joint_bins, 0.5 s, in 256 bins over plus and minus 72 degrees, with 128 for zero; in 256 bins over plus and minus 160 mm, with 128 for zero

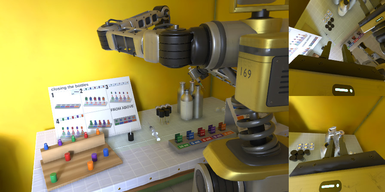R joints 37 4 -49 97 -20 -76 22, 579 -14 1022, 91 -1 -42, 19 -87 45, 15. L joints 95 40 -78 94 -87 95 -168, 492 157 1125, 13 -12 -98, -68 -73 0, 35. Torso joints 474. Base. Camera -532 367 1293, 94 -9 -31, -11 -99 -4

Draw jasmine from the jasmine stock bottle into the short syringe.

125 120 130 118 93 148 174 0 129 106 125 108 117 120 150 81 128 128 128 128
